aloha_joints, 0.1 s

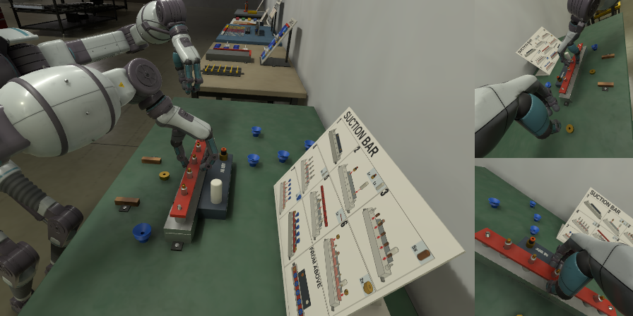R joints 132 25 -88 102 63 -75 65, 779 102 83, 0 2 -100, 96 29 0, 28, tips 21 33 153, 34 82 155, 9 82 155. L joints 149 85 -90 120 98 -72 7, 613 388 185, 0 1 -100, -87 49 0, 18, tips 21 -39 153, 34 -77 155, 9 -77 154. Torso joints 272. Base. Camera 1069 -444 497, -25 80 -54, 94 33 5
[2.609, 1.487, -1.570, 2.097, 1.719, -1.261, 0.129, 0.15, 0.021, -0.039, 0.153, 0.034, -0.077, 0.155, 0.009, -0.077, 0.154, 2.306, 0.430, -1.528, 1.785, 1.106, -1.314, 1.128, 0.24, 0.021, 0.033, 0.153, 0.034, 0.082, 0.155, 0.009, 0.082, 0.155, 0.272, 0.000, 0.000, 0.000]

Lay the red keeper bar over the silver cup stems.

[2.610, 1.488, -1.570, 2.099, 1.719, -1.261, 0.129, 0.16, 0.021, -0.038, 0.153, 0.033, -0.077, 0.155, 0.009, -0.077, 0.154, 2.311, 0.428, -1.522, 1.779, 1.123, -1.319, 1.112, 0.12, 0.021, 0.054, 0.147, 0.032, 0.072, 0.152, 0.008, 0.071, 0.150, 0.272, 0.000, 0.000, 0.000]
